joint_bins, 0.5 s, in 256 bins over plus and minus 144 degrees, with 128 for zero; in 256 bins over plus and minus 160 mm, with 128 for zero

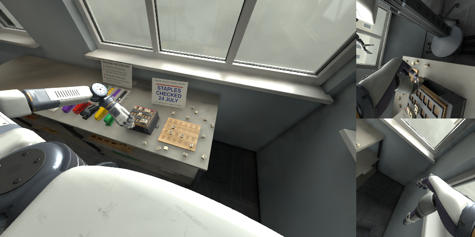R joints 16 141 -51 130 -37 8 156, 347 -472 304, 0 0 -100, 100 0 0, 96, tips 15 -12 123, 21 106 124, 4 106 125, -13 107 122, -28 104 102. L joints 80 89 -110 98 133 -67 -144, 368 414 119, 33 -22 -92, 56 83 0, 4, tips 15 -33 125, 16 -60 126, 6 -44 67, -10 -41 60, -21 -40 54. Torso joints 751. Base. Head 22 53. Camera 119 28 674, 56 23 -80, 38 -93 0

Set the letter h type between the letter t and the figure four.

128 128 128 128 128 128 128 255 128 128 128 128 128 128 128 128 128 128 128 128 128 128 128 123 137 132 143 118 158 166 0 128 128 128 128 128 128 128 128 128 128 128 128 128 128 128 128 128 128 128 128 128
